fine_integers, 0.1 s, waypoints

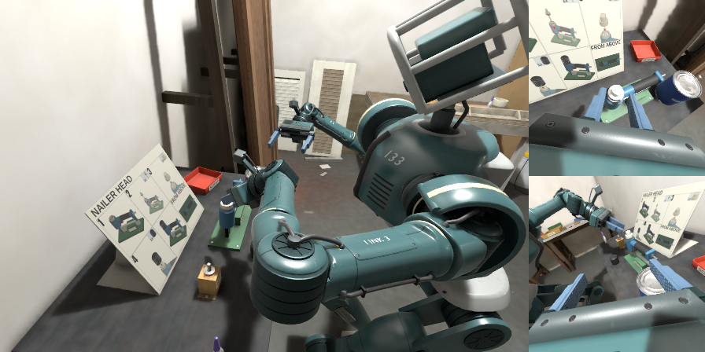R 338 -290 836, 31 91 -27, 93 -35 -10, 110. L 469 -20 804, 59 -47 -65, -62 -78 0, 38. Base. Camera 340 617 1271, 6 -85 -52, -99 -11 5
33820,-29049,83583,-17174,-10990,-12058,11000,46907,-1959,80369,24797,-8683,11435,3760,0,0,0

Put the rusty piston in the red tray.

33824,-29055,83620,-17170,-10988,-12058,11000,48584,-3340,79199,24850,-8582,11285,3497,39,14,-4
